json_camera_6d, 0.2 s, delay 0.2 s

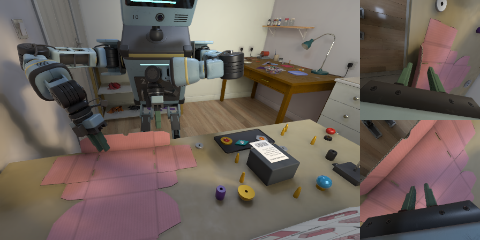R -274 97 612, 32 85 42, 88 -11 -46, 22. L -93 20 738, 5 99 12, 18 11 -98, 40. Base. Camera 476, 2 -87 -49
{"right": {"position": [-0.274, 0.097, 0.612], "rotation": [0.347, -0.518, 0.782, 0.881, -0.107, -0.462], "gripper": 0.022}, "left": {"position": [-0.093, 0.020, 0.738], "rotation": [0.982, -0.068, 0.174, 0.180, 0.108, -0.978], "gripper": 0.040}, "base": [0.000, 0.000, 0.000]}

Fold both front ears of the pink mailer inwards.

{"right": {"position": [-0.348, 0.052, 0.638], "rotation": [0.857, -0.260, 0.445, 0.497, 0.186, -0.848], "gripper": 0.040}, "left": {"position": [-0.072, 0.056, 0.741], "rotation": [0.983, -0.069, 0.171, 0.182, 0.195, -0.964], "gripper": 0.040}, "base": [0.000, 0.000, 0.000]}
